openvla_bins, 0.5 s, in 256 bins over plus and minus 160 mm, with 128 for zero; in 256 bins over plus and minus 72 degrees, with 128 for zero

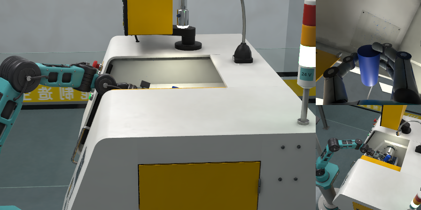R 38 5 1782, 94 32 13, -17 9 98, 34, tips 0 -24 121, 19 13 121, 0 25 123, -19 25 123. Camera 1871, -1 -94 -35

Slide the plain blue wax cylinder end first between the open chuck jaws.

142 183 148 45 92 118 46 128 128 128 128 128 128 128 128 128 128 128 128
